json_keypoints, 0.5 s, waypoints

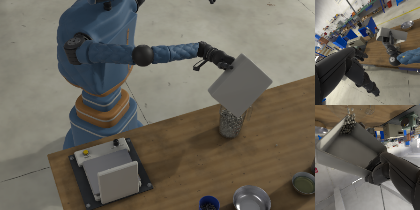R 757 -79 1156, 51 -70 50, 85 33 -41, 0, tips 10 39 123, 24 49 122, 6 54 125, -14 61 121. L 501 140 1311, 0 0 -100, -100 0 0, 96, tips 17 13 122, 29 -106 123, 6 -107 125, -18 -107 121. Camera 1144 -1493 2390, -32 62 -71, 88 47 1
{"right": {"points": [695.9, 5.0, 1095.5, 748.6, -82.2, 1159.8, 765.6, -75.5, 1151.7], "thumb": [10.3, 39.1, 123.3], "index": [23.7, 48.8, 121.8], "middle": [5.6, 54.5, 125.1], "ring": [-13.8, 60.6, 120.8]}, "left": {"points": [501.3, 139.6, 1430.6, 443.1, 139.5, 1310.7, 559.1, 139.6, 1310.5], "thumb": [16.9, 12.6, 122.0], "index": [29.1, -106.0, 123.5], "middle": [5.6, -106.9, 124.6], "ring": [-18.0, -107.0, 121.0]}}

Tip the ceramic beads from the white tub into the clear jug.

{"right": {"points": [687.8, 18.9, 1071.6, 734.0, -61.1, 1148.9, 752.2, -55.5, 1141.0], "thumb": [19.7, 76.0, 104.4], "index": [22.7, 36.9, 115.8], "middle": [5.6, 41.5, 118.3], "ring": [-13.8, 55.8, 119.1]}, "left": {"points": [501.3, 139.3, 1430.7, 443.2, 139.4, 1310.8, 559.2, 139.4, 1310.6]}}
